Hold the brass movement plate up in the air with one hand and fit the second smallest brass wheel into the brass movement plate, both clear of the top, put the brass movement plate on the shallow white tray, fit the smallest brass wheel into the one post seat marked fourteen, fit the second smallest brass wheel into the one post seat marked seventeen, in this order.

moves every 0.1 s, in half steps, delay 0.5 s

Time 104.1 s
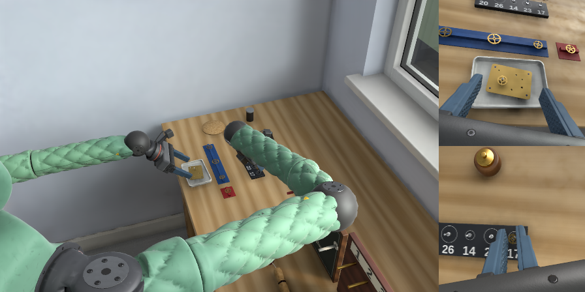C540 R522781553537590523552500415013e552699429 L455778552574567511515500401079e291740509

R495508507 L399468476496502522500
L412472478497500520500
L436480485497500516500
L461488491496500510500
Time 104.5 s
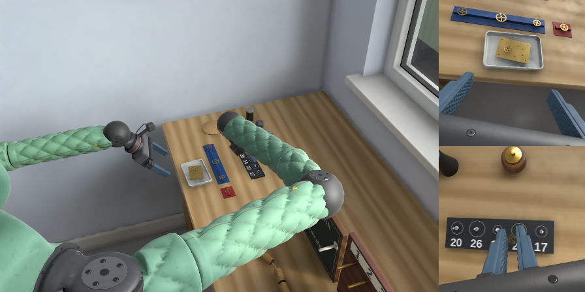C540 R516780563537590522552499415013e546699438 L437771549565575510515500401102e280733509

R500498500 L480494497
hold
hold
hold
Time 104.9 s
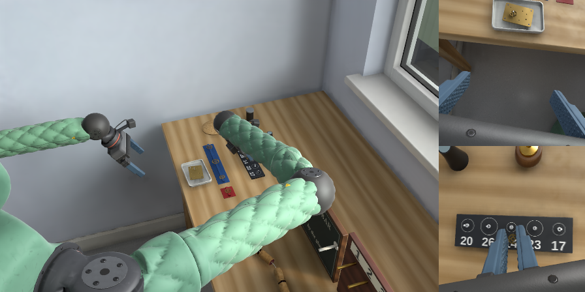C540 R514782567537590523553500415013e543701442 L415765544552585509515500401110e264721507

hold
hold
L503498496
R503498494 L505498497
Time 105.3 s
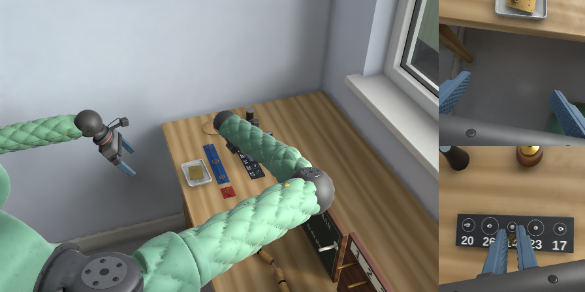C540 R513782567537590522553500415013e543701442 L411764544550586507515499401110e262720506

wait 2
R500496498
hold
R502496500
R507498505
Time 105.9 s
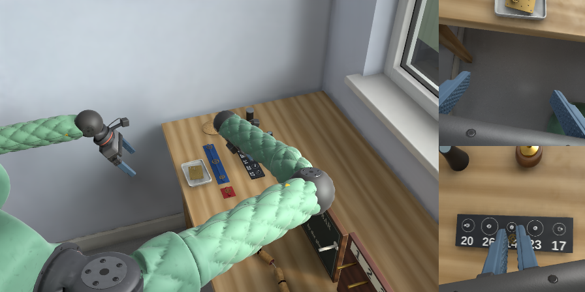C540 R514782567537590522552500415013e543701441 L412764543550586507515499401110e263720506

R513500508
R515502509
R513502508
R508502503
R502500500
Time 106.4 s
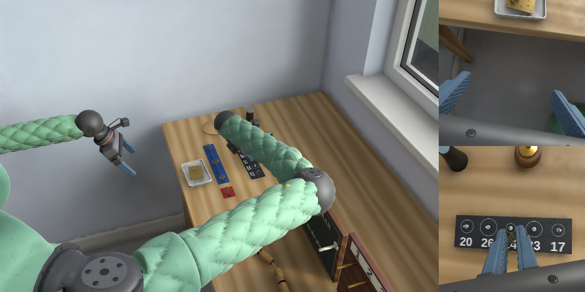C540 R515782567537590522552500415013e543701442 L412764543550586507515499401110e263720506

R498500498
R498500498
R500500498
hold
